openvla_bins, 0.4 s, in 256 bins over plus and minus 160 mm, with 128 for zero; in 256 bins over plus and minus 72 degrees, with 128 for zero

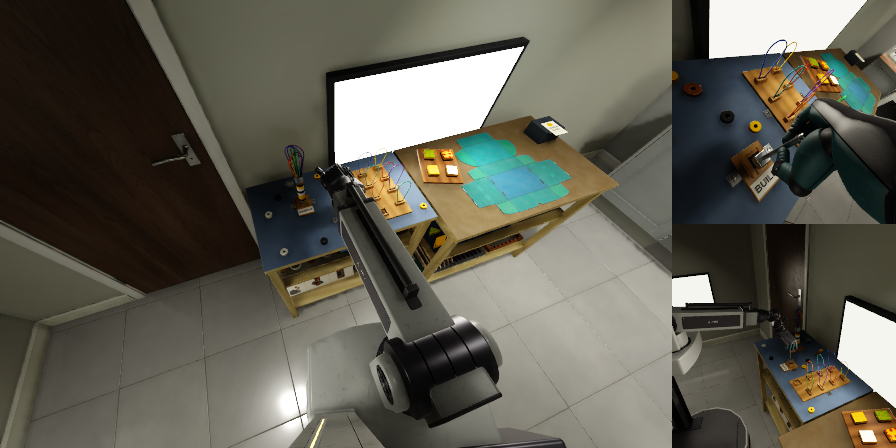R 43 -97 974, -12 53 84, 73 -52 44, 0, tips 17 37 104, 19 55 103, 7 33 73, -8 29 66, -17 31 58. Base. Camera 892, 0 -55 -84

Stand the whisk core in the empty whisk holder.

128 133 134 128 128 128 0 128 128 128 128 128 128 128 128 128 128 128 128 128 128 128 128 128 128
